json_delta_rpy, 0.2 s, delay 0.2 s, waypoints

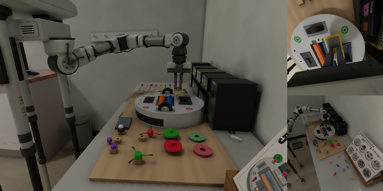R 771 120 143, -1 0 -100, 100 -2 -1, 12. Base. Camera 720 -696 339, -15 95 -29, 99 15 -2

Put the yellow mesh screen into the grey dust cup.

{"arm": {"position": {"x": 25.0, "y": -43.5, "z": -8.8}, "rotation": {"roll": -0.2, "pitch": -0.5, "yaw": -0.2}, "grip": 0.08}, "base": {"forward": -0.4, "left": -0.1, "turn_left": 0.0}}
